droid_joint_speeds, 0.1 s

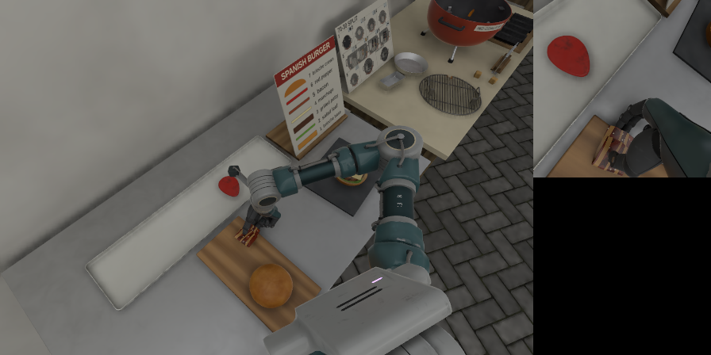R joints 93 59 -107 121 79 -79 146, 437 -161 27, -3 55 -84, 14 -83 -55, 35, tips 15 22 124, 24 72 125, 6 72 125, -10 40 66, -21 39 60. Torso joints 676. Base. Camera 127 94 878, 40 -40 -83, -66 -75 4

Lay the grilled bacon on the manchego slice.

[0.00, 0.03, 0.04, -0.01, 0.05, 0.06, -0.04, 0.63, 0.000, 0.000, 0.000, 0.000, 0.000, 0.000, 0.000, 0.000, 0.000, 0.000, 0.000, 0.000, 0.000, 0.000, 0.000, 0.000, 0.000, 0.000, 0.00]
